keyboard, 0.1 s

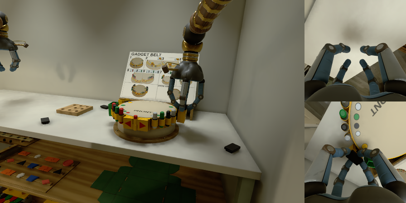R 136 176 646, -5 100 1, 28 0 96, 48, tips 0 -34 178, 21 1 178, 0 34 178, -25 0 178. L -888 87 1009, 0 100 0, 97 0 -23, 50, tips 0 35 179, 34 0 178, 0 -35 179, -35 0 179. Base. Camera 303, 1 25 97, 100 -4 0

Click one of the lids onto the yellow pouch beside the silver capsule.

R> f2 x15 thumb 0 -2 1 index 3 0 2 middle 0 3 1 ring -2 0 1
